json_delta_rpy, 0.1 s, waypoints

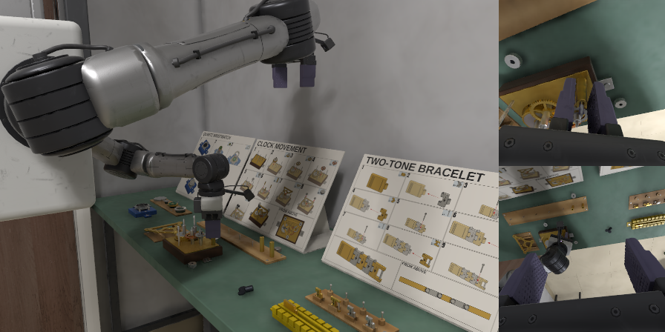R 607 22 452, 0 0 -100, 0 -100 0, 94. L 436 147 65, 0 0 -100, -49 -87 0, 18. Base. Camera -39 -776 424, 53 83 -17, 84 -54 -2

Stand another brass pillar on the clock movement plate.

{"right": {"position": {"x": 0.1, "y": 0.2, "z": 0.4}}, "left": {"position": {"x": -0.6, "y": -0.4, "z": 23.8}, "rotation": {"roll": 0.1, "pitch": 0.1, "yaw": -1.0}}, "base": {"forward": 0.4, "left": 0.0, "turn_left": 0.0}}
